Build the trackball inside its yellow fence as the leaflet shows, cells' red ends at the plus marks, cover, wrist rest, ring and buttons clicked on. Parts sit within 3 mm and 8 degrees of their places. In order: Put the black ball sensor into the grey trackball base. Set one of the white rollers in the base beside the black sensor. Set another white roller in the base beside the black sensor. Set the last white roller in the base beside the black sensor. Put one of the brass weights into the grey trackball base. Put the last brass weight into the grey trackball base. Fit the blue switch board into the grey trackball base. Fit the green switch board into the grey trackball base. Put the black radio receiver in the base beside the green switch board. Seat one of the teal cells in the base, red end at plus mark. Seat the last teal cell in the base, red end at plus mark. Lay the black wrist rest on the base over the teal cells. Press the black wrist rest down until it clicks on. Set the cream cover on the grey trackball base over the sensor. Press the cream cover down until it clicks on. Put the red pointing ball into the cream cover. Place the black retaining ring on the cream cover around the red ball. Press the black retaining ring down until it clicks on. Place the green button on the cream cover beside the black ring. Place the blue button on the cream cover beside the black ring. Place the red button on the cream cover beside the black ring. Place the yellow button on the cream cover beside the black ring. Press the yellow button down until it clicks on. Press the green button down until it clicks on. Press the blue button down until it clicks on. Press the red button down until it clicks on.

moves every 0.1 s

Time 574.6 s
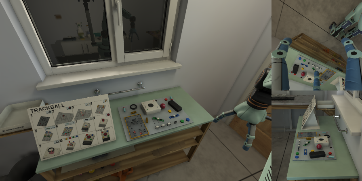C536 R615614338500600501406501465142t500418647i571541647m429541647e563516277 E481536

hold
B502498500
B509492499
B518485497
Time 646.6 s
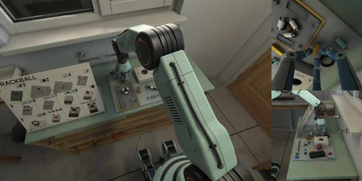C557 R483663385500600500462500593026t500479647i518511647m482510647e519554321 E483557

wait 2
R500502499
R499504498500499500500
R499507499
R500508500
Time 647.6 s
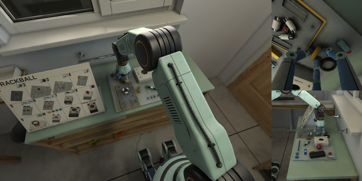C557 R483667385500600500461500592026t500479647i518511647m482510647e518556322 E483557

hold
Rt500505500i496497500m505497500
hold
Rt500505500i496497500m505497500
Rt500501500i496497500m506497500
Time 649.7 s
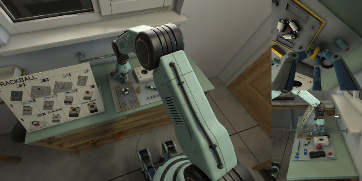C557 R483664384500600500463500593010t500482647i509506646m491506646e519553321 E483557

R496489484500527499500
R495490477500539499500
R494491473500545500500
R494492472500549500500
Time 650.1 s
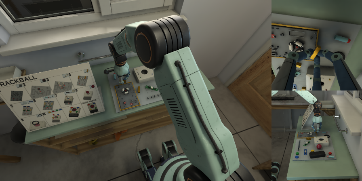C557 R481659375500600500517500598010t500482647i509506646m491506646e519545315 E483557

R493496471500549500500
R493499472500548499500
R494501472500547499500
R495504475500544500500
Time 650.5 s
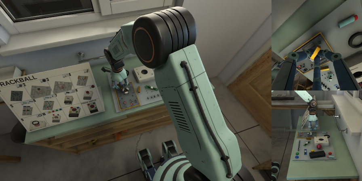C557 R479658364501600500573499569010t500482647i509506646m491506646e518539310 E483557

R496506481500533500500
R498508488500520500500
R499506495500509500500
R499504499
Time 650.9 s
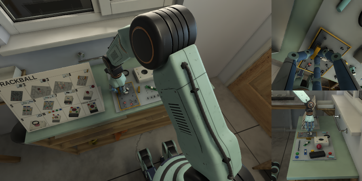C557 R477661356500600500595500532010t500482647i509506646m491506646e517538308 E483557

hold
hold
hold
R500500500500501500500
hold
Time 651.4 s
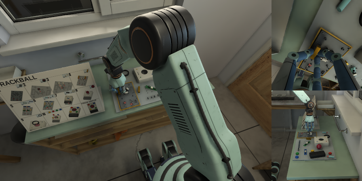C557 R477661356500600500595500531010t500482647i509506646m491506646e517538308 E483557

hold
R500506500
R501510500500501500500
R501509500
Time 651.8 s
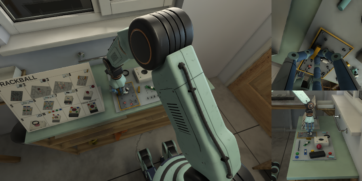C557 R477663356500600500595500531010t500482647i509506646m491506646e516540309 E483557

R500504500
R499501501
R499501501
R500502501
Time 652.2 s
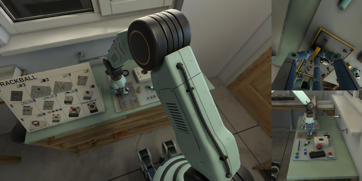C557 R477665357500600500595500530010t500482647i509506646m491506646e516541310 E483557

R500502500
hold
hold
Rt500504499i500498500m500498500
Rt500499500i500499500m500500501
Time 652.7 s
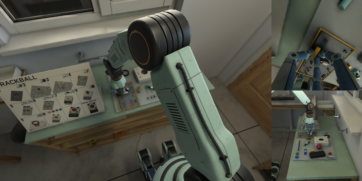C557 R477665357500600500595500530010t500482647i509506646m491506646e515541310 E483557

Rt500498500i502501500m498501500
Rt500496500i504502500m496502500
Rt500495499i509505500m491505500
R500501500t500497499i511505501m489505501
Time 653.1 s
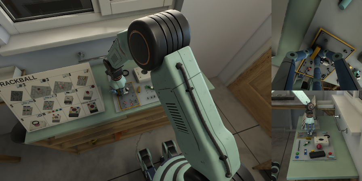C557 R477665357500600500595500530015t500478647i510507645m490507645e515541310 E483557

Rt500501499i511505501m489505501
Ri506503501m494502501
R500496500i500500501m499500500
R500488500t500501500i498499500m502499500
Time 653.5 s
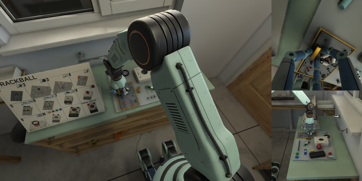C557 R477665357500600500595500530030t500478646i521512647m480512646e516540310 E483557

R500487500
R500493500
hold
hold
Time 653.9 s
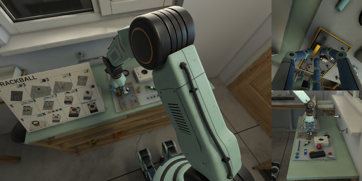C557 R477662357500600500595500530027t500479646i519511646m482511646e517538309 E483557

R500497500t500499500i501501500m499500500
R501495500500501500500
R508493502500503500500
R518492504500505500500
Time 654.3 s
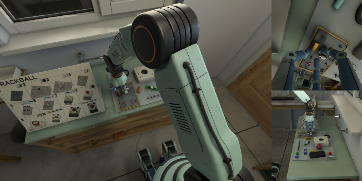C557 R480659357500600500596500527029t500478646i520511646m481511646e518537308 E483557

R534494508500509500500
R548498512500513500500
R554502513500514500500
R551505511500514500500
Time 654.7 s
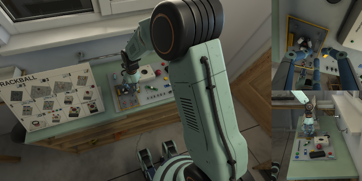C557 R500659362500600500600500509029t500478646i520511646m481511646e527534309 E483557

R539508508500511500500
R525510506500507499500
R511508503500503499500
R503505501
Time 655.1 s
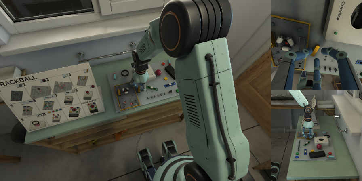C557 R509662365500600500600500500029t500478646i520512646m481511646e531534312 E483557

hold
hold
hold
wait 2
R500502499
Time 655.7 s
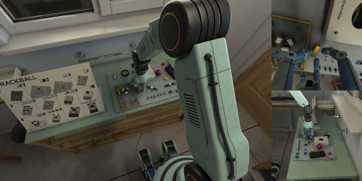C557 R509663365500600500600500500029t500478646i520512646m481511646e531535312 E483557

R500504499
R500506500
R500508500
R500508500
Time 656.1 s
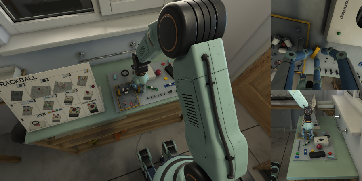C557 R509666365500600500600500500029t500478646i520512646m481511646e531536314 E483557

R500506500
hold
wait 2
Rt500505500i496498500m504498500
hold
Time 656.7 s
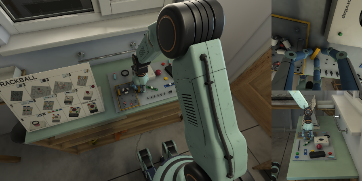C557 R509667365500600500600500500028t500479646i519511647m481511646e531537314 E483557

Rt500505500i496498500m504498500
Rt500505500i496497500m504498500
Rt500499500i496497500m504498500
Rt500499500i496497500m502499500
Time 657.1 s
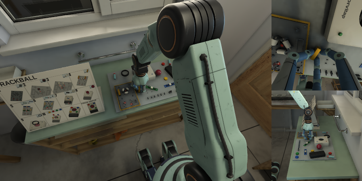C557 R509667365500600500600500500018t500483647i515509647m485509647e531537314 E483557

Ri495497500m499500500
Rt500506498i497498498m503498498
Rt500508497i497498497m506496497
hold
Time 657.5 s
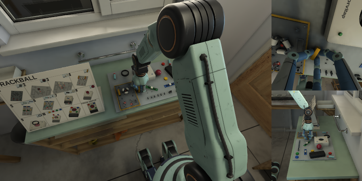C557 R509667365500600500600500500015t500483647i512507647m487508646e531537314 E483557

Rt500506498i498497498m504496498
Rt500505498i499496499m501496499
hold
hold
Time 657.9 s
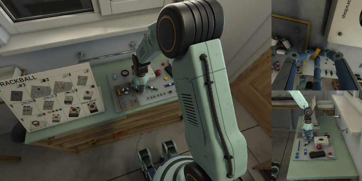C557 R509667365500600500600500500013t500484647i511508646m489508646e531537314 E483557

R500494500
R500489500500499500500
R499490500500493500500
R498493500500484500500
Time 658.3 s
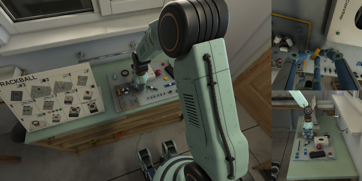C557 R509664365500600500600500502013t500484647i511508646m489508646e531535313 E483557

R496496499500470500500i500496499m500495499
R494497499499458500500
R493498499499451500500
R493498499500447501500i497497498m503497498
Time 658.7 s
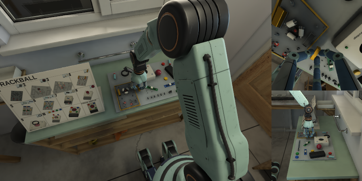C557 R507662364501600500581500558013t500483647i511507646m489507646e530535312 E483557

R493498499500446501500
R492498499499446500500
R492498499499445500500
R492498500500445501500
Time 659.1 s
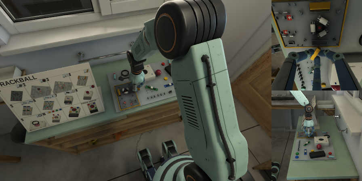C557 R504661364500600500513500599013t500483647i511508645m489508645e529535311 E483557

R493498500500446501500
R493498499500446500500
R492499499500445500500
R492499499499446500500
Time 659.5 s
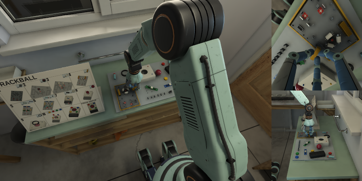C557 R500661363500600500437500577013t500483647i511508645m489508645e528535311 E483557

R493499499499445500500
R493499499500447501500
R493499499500449501500
R493499499500453500500
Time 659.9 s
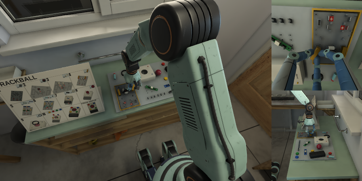C557 R497660363500600500400500507013t500483647i511508645m489508645e526535311 E483557

R495500500500465500500
R497501500500478500500
R499502500500489500500
R500503500
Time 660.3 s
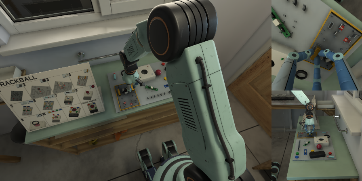C557 R495661363500600500405500470013t500483647i511508645m489508645e525536311 E483557

hold
hold
hold
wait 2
R500501500500499500500
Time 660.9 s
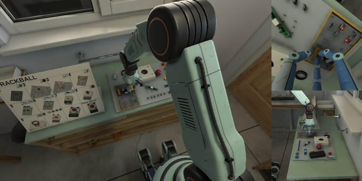C557 R496661363500600500405500470013t500483647i511508645m489508645e525536311 E483557

R500503501500498500500
R500506501500498500500
R501507500
R501506500
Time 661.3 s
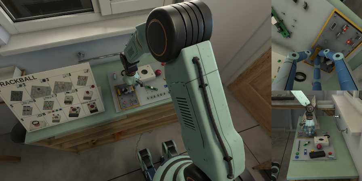C557 R496664363500600500405500468013t500483647i511508645m489508645e525537312 E483557

R500504500
R500501499
R500500498
R500501499
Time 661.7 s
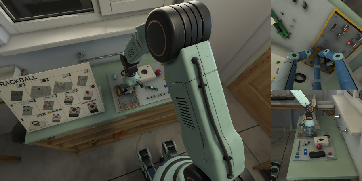C557 R496665363500600500405500468012t500483647i510508645m490508645e525538312 E483557

R500502500
hold
hold
hold
Rt500503499i499498499m501499499
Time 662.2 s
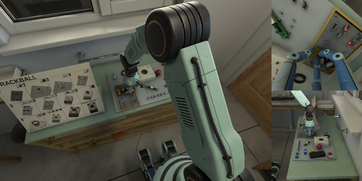C557 R496665363500600500405500468012t500483647i510508645m490508645e524538313 E483557

Rt500499500i500499500m501500500
Rt500498500i502501500m498501500
Rt500496500i504502500m496502500
hold
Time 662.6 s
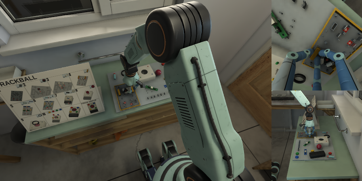C557 R496665363500600500405500468016t500481647i512509645m489509645e524538313 E483557

hold
R500501500
Ri502501501m497500501
R500496500i503501501
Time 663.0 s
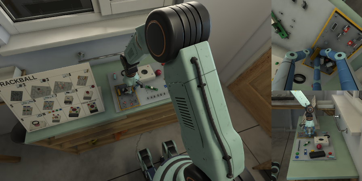C557 R496665363500600500405500468021t500479647i514510645m486510645e524538313 E483557

R500489500m497501501
R500488500i503500501m498501501
R500494500m498501501
hold
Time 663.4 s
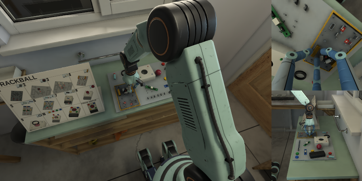C557 R496661363500600500405500468025t500479647i517510646m483510646e525536311 E483557

hold
Rt500489500i491495500m509494500
hold
Ri492495500
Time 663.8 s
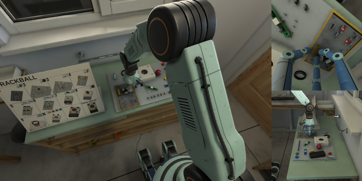C557 R496661363500600500405500468022t500470647i511507647m489506647e525536311 E483557

hold
hold
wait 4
R500498500
R501497500500501500500
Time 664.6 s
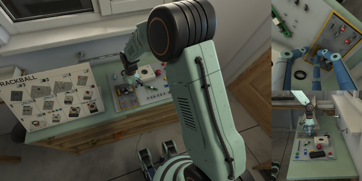C557 R496661363500600500405500468019t500468647i509505647m491505647e525536311 E483557

R507496501500505500500
R516495504500511500500
R530497507500521500500
R542499510500529500500
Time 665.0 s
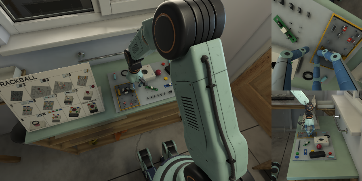C557 R501659364500600500402500479019t500468647i509505647m491505647e529534311 E483557

R550500511500535500500
R552500512500537500500
R553501512500537499500
R553501512500537499500
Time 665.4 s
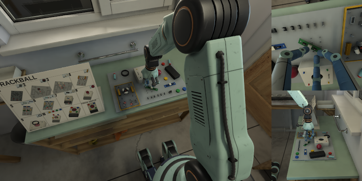C557 R526660370500600500408500539019t500468647i509505647m491505647e539533313 E483557

R553502512500537499500
R553502513500537499500
R551502512500535500500
R546503511500532500500
